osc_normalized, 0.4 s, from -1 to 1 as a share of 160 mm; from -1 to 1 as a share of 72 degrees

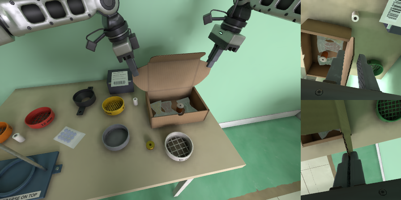R 569 -217 179, -4 22 -97, 98 18 0, 2. L 515 65 180, 7 -27 -96, 98 19 2, 23. Base. Head 1 45. Camera 121 2 426, 70 1 -71, 2 -100 0

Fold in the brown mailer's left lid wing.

[-0.001, 0.000, -0.003, -0.001, -0.001, -0.003, 1.00, -0.003, -0.002, -0.001, 0.000, -0.002, 0.003, 1.00, 0.000, 0.000, 0.000, 0.000, 0.000]
